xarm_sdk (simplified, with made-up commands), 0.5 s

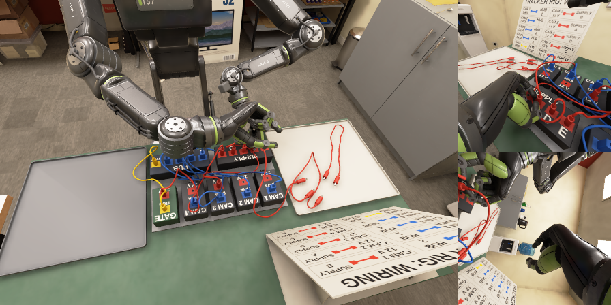R 569 208 242, 44 84 -31, -83 51 22, 13, tips 15 27 124, 15 67 125, 6 43 74, -10 41 66, -22 39 59. L 468 187 62, 55 -31 -78, -56 -82 -7, 5, tips 17 -32 107, 18 -60 109, 6 -45 63, -10 -43 56, -22 -42 51. Base. Camera 848 23 625, -54 16 -82, 21 98 5
right.set_servo_cartesian([569.0, 207.9, 242.1, 144.4, 67.5, -155.0])
right.set_gripper_position(117)
right.move_thumb(14.6, 26.9, 124.1)
right.move_index(15.0, 67.0, 125.3)
right.move_middle(6.0, 43.2, 74.4)
right.move_ring(-9.8, 40.5, 65.6)
right.move_little(-21.6, 38.7, 59.3)
left.set_servo_cartesian([467.9, 187.2, 62.4, -174.6, -38.7, -37.7])
left.set_gripper_position(48)
left.move_thumb(17.3, -31.9, 107.2)
left.move_index(18.0, -59.8, 108.9)
left.move_middle(6.3, -44.7, 63.1)
left.move_ring(-10.2, -43.3, 55.8)
left.move_little(-22.0, -41.7, 50.8)
base.move(0.0, 0.0, 0.0)

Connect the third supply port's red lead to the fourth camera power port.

right.set_servo_cartesian([569.0, 207.9, 242.3, 144.3, 67.6, -155.2])
right.set_gripper_position(115)
right.move_thumb(14.8, 27.1, 124.1)
right.move_index(14.7, 66.7, 125.2)
right.move_middle(6.0, 43.2, 74.6)
right.move_ring(-9.9, 40.5, 65.5)
right.move_little(-21.4, 38.7, 59.3)
left.set_servo_cartesian([443.2, 205.0, 115.7, -174.6, -38.6, -37.8])
left.set_gripper_position(103)
left.move_thumb(17.3, -28.2, 106.3)
left.move_index(17.0, -65.8, 107.9)
left.move_middle(6.3, -43.5, 73.3)
left.move_ring(-10.1, -41.7, 63.7)
left.move_little(-22.0, -40.1, 57.4)
base.move(0.1, -0.1, 0.0)
